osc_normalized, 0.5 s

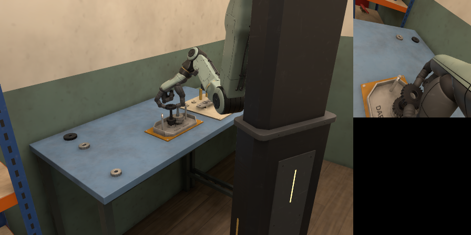R 491 73 95, -12 6 -99, 42 91 0, 25, tips 22 26 128, 22 87 130, 8 54 76, -13 52 67. Base. Camera -642 552 593, 83 -37 -40, -42 -91 -2

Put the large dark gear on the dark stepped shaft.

[-0.003, -0.003, -0.150, 0.000, 0.000, 0.000, 0.83, 0.000, 0.000, 0.000, 0.000, 0.000, 0.000, 0.000, 0.000, 0.000, 0.000, 0.000, 0.000, 0.000, 0.000, 0.000]
